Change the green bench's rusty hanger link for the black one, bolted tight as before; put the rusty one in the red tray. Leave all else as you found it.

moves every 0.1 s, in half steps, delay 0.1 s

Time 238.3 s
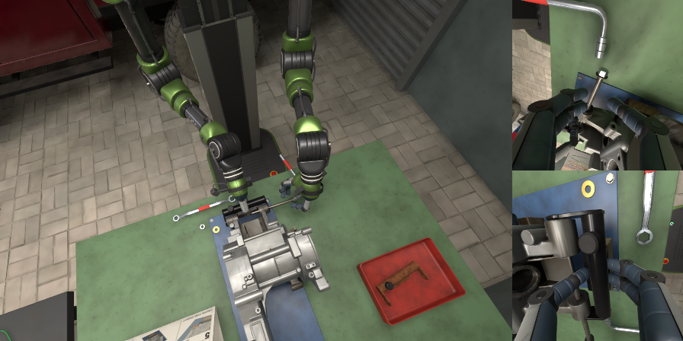C564 R479705317509596475470527592021t500481644i512519646m488520646e415649414 L519695318460591498554522419027t500523645i512478647m488478647e527647420

L547512502532458570500
L544516507534460569500
L541518510534460569500
L536522516533460567500
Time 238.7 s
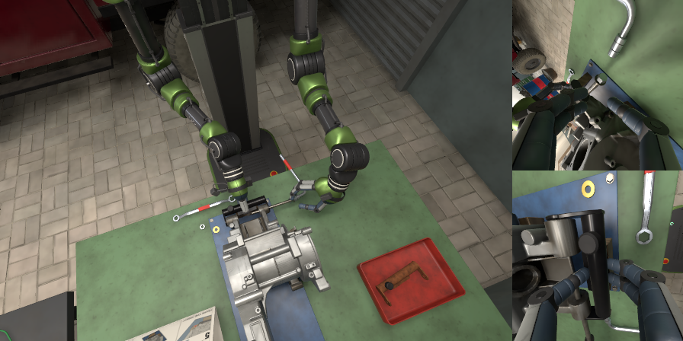C564 R479705317509596475470527592021t500481644i512519646m488520646e415649414 L526697318427568498555558440027t500523645i512478647m488478647e534644413

L529524520533460567500
L523530526535460567500
L517532528533462567500
L511534530532462563500
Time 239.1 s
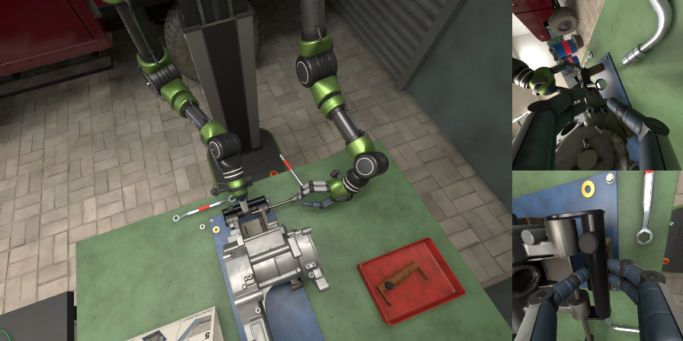C564 R479705317509596475470527592021t500481644i512519646m488520646e415649414 L531700320407536489537586466027t500523645i512478647m488478647e541642408

L504530528527466554500
L499524525522470544500
L498516520516478531500
hold
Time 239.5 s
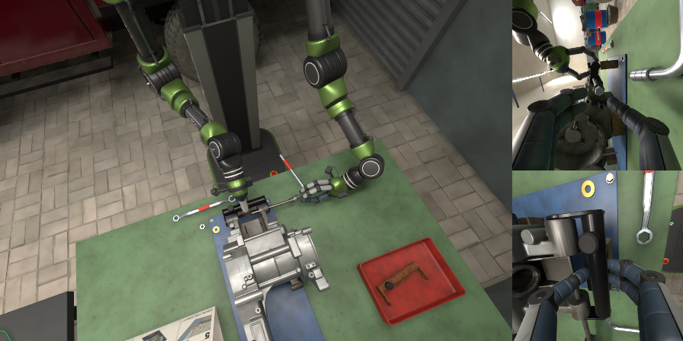C564 R480705317509596475470527592021t500481644i512519646m488520646e415649414 L532705324404506473510599486027t500523645i512478647m488478647e547640406

L498502507
hold
hold
hold
